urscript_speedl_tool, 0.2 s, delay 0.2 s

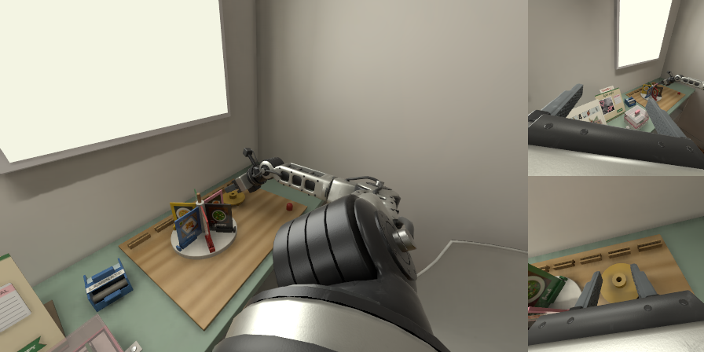R -113 392 648, -66 59 47, 58 0 82, 50. L -329 35 -229, -30 11 95, 94 22 27, 110. Base. Head -70 28. Camera 473, 0 47 88, 100 0 0

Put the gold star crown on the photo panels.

speedl(in_tool([-0.046, -0.001, 0.052, 0.00, 0.00, 0.00]), a=5) # right
rq_move(153) # right
speedl(in_tool([0.000, 0.000, 0.000, 0.00, 0.00, 0.00]), a=5) # left
rq_move(0) # left
set_base([0.000, 0.000, 0.00])
set_head([0.00, 0.00])
